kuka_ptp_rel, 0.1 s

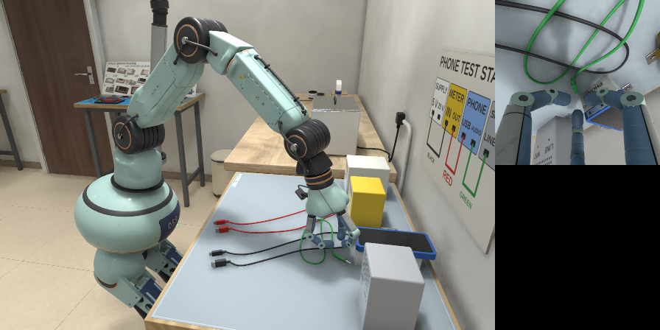R joints 23 31 90 14 31 -46, 568 -226 40, 34 -8 -94, 92 25 31, 22, tips 0 -19 133, 16 9 133, -16 10 133. Torso joints 214. Base. Camera 510 -870 489, -21 90 -38, 97 22 -2

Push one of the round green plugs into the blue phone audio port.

PTP_REL {A1 -0.87, A2 1.49, A3 -3.47, A4 -3.58, A5 4.82, A6 6.09}
